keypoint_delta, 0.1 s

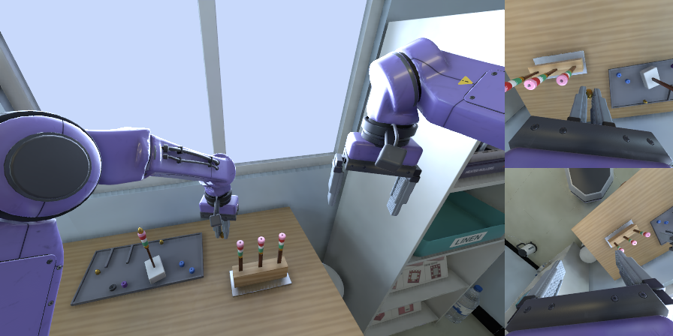R 202 250 301, 0 100 0, -97 0 25, 94. L -87 473 430, 0 100 0, -99 0 12, 13. Base. Camera 698, 0 51 86, 100 0 0

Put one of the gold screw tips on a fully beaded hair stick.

R500500500 L565471505515499499489499502 B500500500
